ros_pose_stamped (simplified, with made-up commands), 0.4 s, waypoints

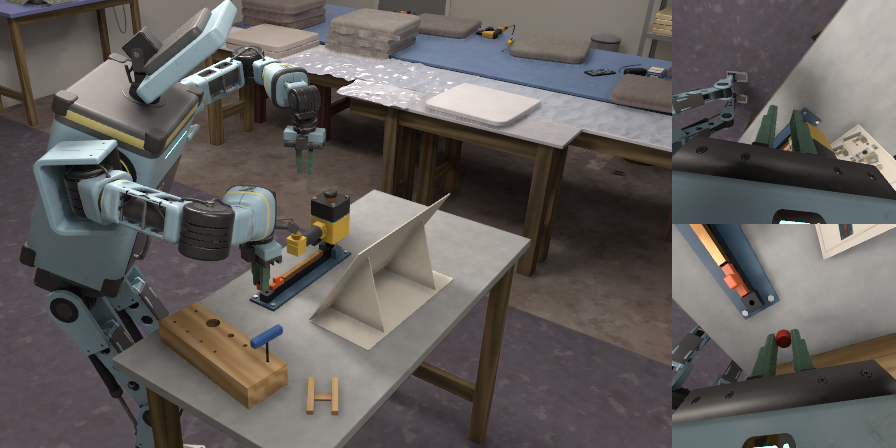R 372 -131 102, -1 -1 -100, 71 -70 1, 20. L 419 302 208, 1 1 -100, 100 -8 0, 20. Base. Camera 674 -1519 1042, -8 87 -48, 99 10 2
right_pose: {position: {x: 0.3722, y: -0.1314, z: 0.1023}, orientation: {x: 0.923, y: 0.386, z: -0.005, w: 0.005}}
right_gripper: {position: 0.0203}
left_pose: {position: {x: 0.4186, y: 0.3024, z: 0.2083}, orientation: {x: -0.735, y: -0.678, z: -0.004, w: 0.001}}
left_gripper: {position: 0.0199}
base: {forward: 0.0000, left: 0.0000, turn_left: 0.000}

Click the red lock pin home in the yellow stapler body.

right_pose: {position: {x: 0.3713, y: -0.0707, z: 0.0812}, orientation: {x: 0.880, y: 0.475, z: -0.002, w: 0.004}}
right_gripper: {position: 0.0120}
left_pose: {position: {x: 0.4186, y: 0.3025, z: 0.2081}, orientation: {x: -0.735, y: -0.678, z: -0.004, w: 0.000}}
base: {forward: -0.0002, left: 0.0001, turn_left: 0.000}
